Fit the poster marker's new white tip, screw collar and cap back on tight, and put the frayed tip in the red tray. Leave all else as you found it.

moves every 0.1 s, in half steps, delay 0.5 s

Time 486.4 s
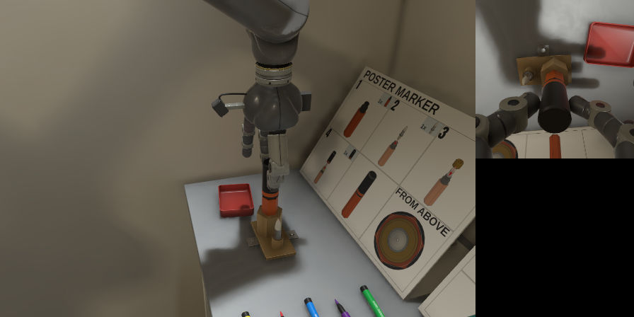C530 R518593403500600500508500600031t500471674i530595676m500526676r470595676e437480365

R500502500500608500500
R500500500500608500500
R499498498500608500500
R499500498500608500500
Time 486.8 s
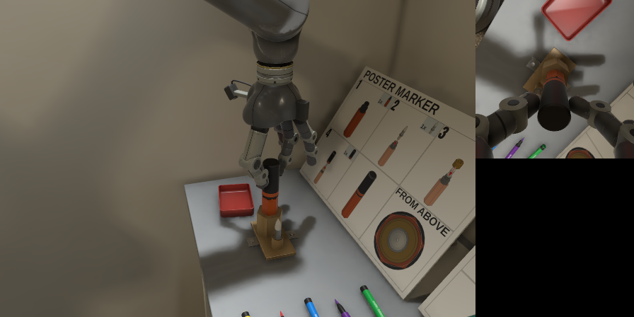C530 R518593403500600500573500568031t500471674i530595676m500526676r470595676e435481372

R500502500499608498500t500501500
R500500500499608498500
R500498500500608500500
R499500498500610500500
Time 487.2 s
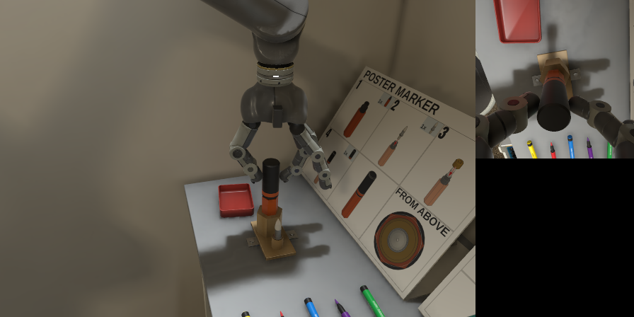C530 R518593402500600500600500491031t500471674i530595676m500525676r470595676e432482378

R500502500500612500500t500501499e485522541
R500500500500612500500
R500500500500612500500
R499500498500614500500
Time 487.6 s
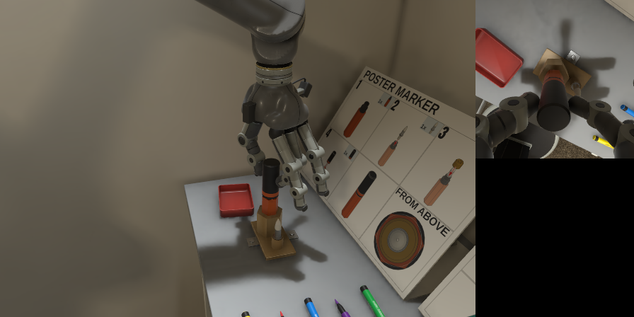C530 R518593402500600500551500414031t500471674i530595676m500525676r470595676e429485387

R499500498498614501500
R500500500498614501500
R500502500500614500500t500502500
R498502501499614498500
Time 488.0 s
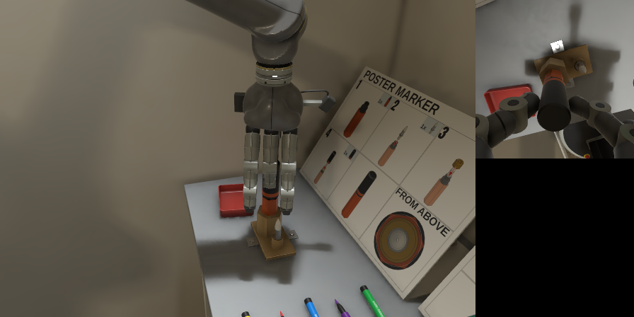C530 R518593402500600500467500406030t500472674i530595676m500525676r470595676e425490395

R500500500498614501500t500501500
R501500502500592500500t500500501i500529482m500497500r500529482
R500500500500550500500t500512497i500524486m500479493r500524486
R497500499500516500500t500524491i500513493m500463483r500513493
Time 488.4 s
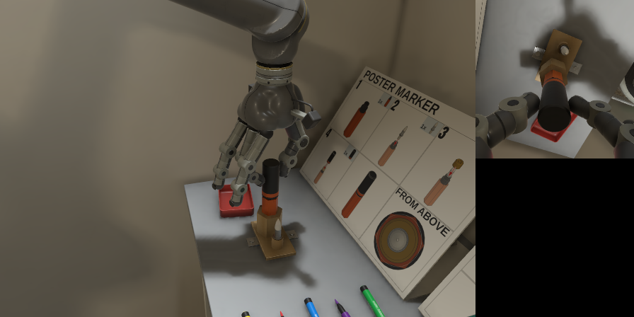C530 R518593402500600500406500466030t500472674i530595676m500525676r470595676e423497403

R500500500t500528488i500496503m500460479r500496503
Rt500529487i500492506m500460479r500492506
Rt500529488i500493504r500493504
R500500500500500500500i500495503r500495503
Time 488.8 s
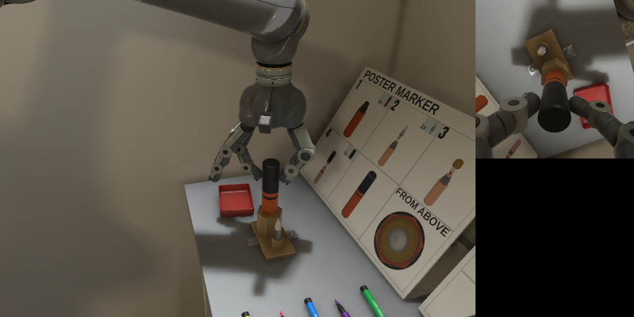C530 R518593403500600500405500531028t500472674i530615665m500523676r470615665e421504408

R500500500500480500500i500495503m500459479r500495503
R499500498500434500500i500493504r500493504
R499500498500400500500
R499500498500388500500e507466471
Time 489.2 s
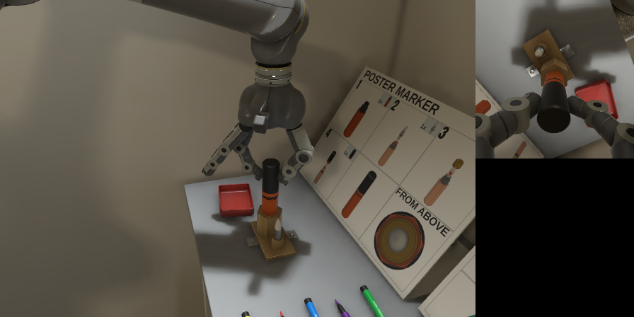C530 R518593403500600500405500532025t500474674i530610669m500522676r470610669e421504409

R500500500500384500500i500496502r500496502
R502500499500384500500
R501500497500386500500
R499500498500390500500i500497501r500497501
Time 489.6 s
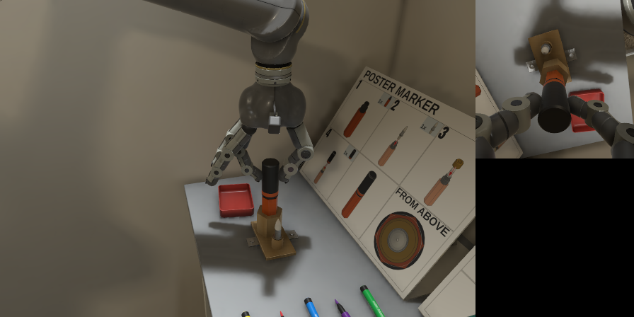C530 R518593402500600500400500500024t500475674i530604672m500522676r470604672e422501407

R500500500500390500500
R500500500500390500500
R500500500500392500500i500498501r500498501
R500500500501392502500
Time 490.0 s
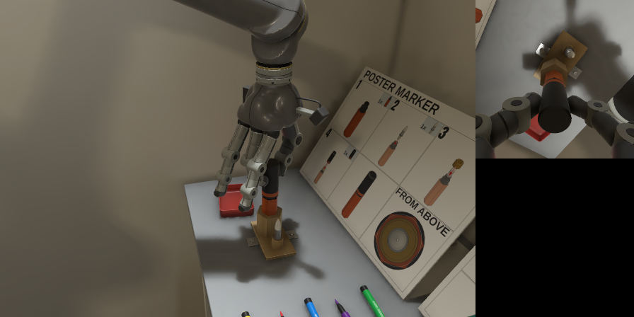C530 R518593402500600500447500416024t500474674i530599675m500522676r470599675e425492397

R502500499501390502500
R502500499500390500500
R500500500500390500500
R500500500501390502500
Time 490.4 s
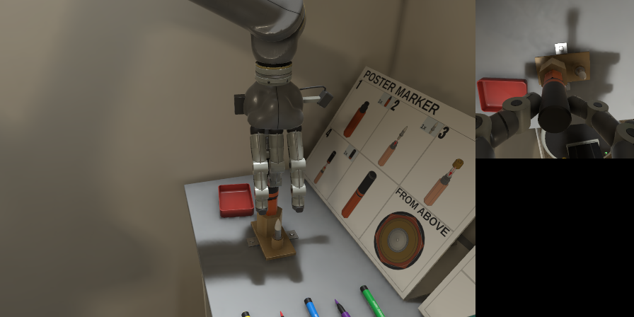C530 R518593402501600499528499404024t500475674i530596676m500522676r470596676e427486389

R500500500501392502500e512492471
R500500500500392500500
R500500500500390500500
R500500500501390502500
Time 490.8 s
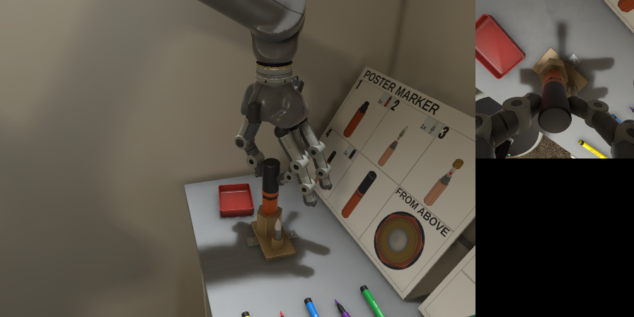C530 R518593403500600499591499458024t500475674i530595676m500522676r470595676e431483381

R499500498501392502500
R499500498500392500500
R500500500500394500500
R500500500500396500500
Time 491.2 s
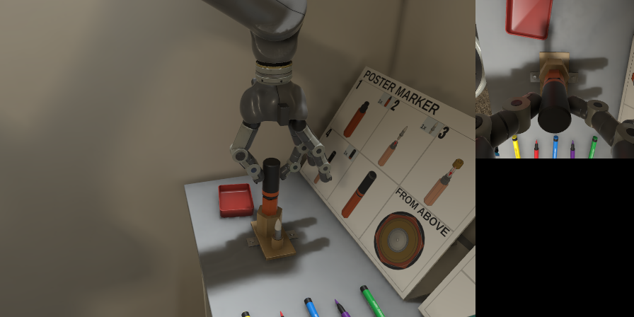C530 R518593403501600500591500541024t500475674i530595676m500522676r470595676e433481374

R500500500498396501500
R499500498498396501500
R499500498500396500500
R499500498500396500500
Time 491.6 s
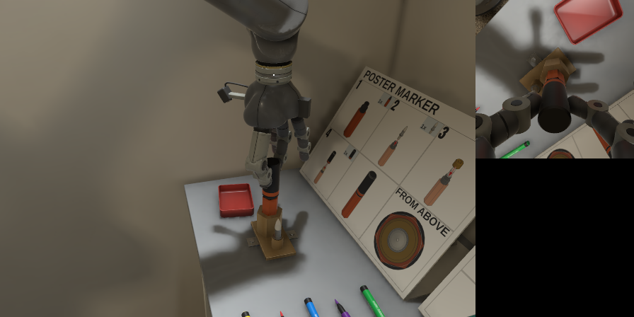C530 R518593403500600500531500595024t500475674i530595676m500522676r470595676e436480367

R500500500500396500500e510502483
R500500500500396500500
R499500498500396500500
R499500498500396500500
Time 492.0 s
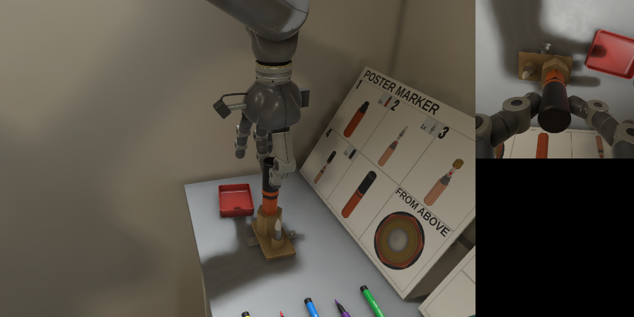C530 R518593403500600500452500588024t500475674i530595676m500522676r470595676e439480361

R500492500500424500500
R498482501500468500500
R500480500
R500490500500500500500
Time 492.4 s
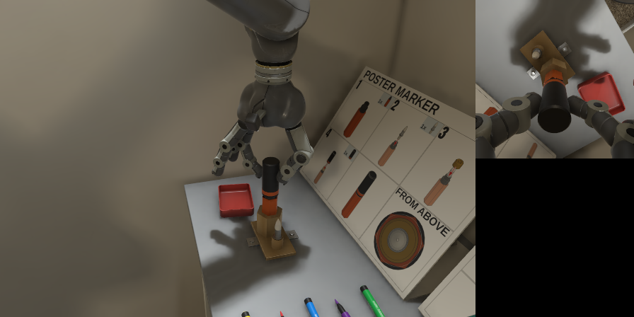C530 R518592402500600500403500526024t500475674i530595676m500522676r470595676e441481356

hold
hold
R498496501500504500500
R500476500500524500500
